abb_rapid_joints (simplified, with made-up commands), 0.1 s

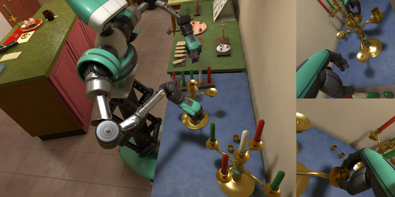R joints 44 66 -61 130 30 -78 78, 426 -213 200, 2 3 -100, 97 -24 1, 23, tips 15 28 124, 24 66 125, 6 67 125, -10 42 56, -22 42 51. L joints 103 74 -108 124 96 -46 -14, 398 166 274, 0 1 -100, -50 87 1, 42, tips 16 -18 124, 23 -75 125, 6 -75 125, -10 -40 66, -21 -39 60. Torso joints 343. Base. Camera 503 -862 1022, -29 65 -70, 96 20 -22
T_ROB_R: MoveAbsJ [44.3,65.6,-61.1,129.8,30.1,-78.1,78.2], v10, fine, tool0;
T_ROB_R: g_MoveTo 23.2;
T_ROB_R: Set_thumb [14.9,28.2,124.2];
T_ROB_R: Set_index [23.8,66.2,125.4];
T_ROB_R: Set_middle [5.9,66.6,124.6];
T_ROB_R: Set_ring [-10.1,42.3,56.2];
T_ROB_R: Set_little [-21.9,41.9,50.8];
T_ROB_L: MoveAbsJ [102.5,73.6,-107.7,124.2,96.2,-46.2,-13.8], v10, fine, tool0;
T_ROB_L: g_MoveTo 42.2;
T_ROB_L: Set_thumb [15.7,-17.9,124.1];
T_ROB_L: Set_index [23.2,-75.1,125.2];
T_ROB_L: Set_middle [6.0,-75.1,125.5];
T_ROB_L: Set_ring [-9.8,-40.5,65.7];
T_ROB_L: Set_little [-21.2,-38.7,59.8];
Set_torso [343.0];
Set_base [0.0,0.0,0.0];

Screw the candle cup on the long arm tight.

T_ROB_R: MoveAbsJ [46.3,55.7,-62.2,126.3,26.3,-98.8,96.3], v400, fine, tool0;
T_ROB_R: g_MoveTo 8.4;
T_ROB_R: Set_thumb [16.7,41.2,120.8];
T_ROB_R: Set_index [22.6,59.6,124.0];
T_ROB_R: Set_middle [5.5,61.1,122.7];
T_ROB_R: Set_ring [-10.5,41.9,56.7];
T_ROB_R: Set_little [-21.6,42.1,50.5];
T_ROB_L: MoveAbsJ [102.6,73.6,-107.6,124.3,96.2,-46.3,-13.6], v10, fine, tool0;
T_ROB_L: Set_thumb [15.7,-17.7,124.0];
T_ROB_L: Set_index [23.1,-75.6,125.2];
T_ROB_L: Set_ring [-9.9,-40.6,65.3];
T_ROB_L: Set_little [-20.9,-38.7,59.9];
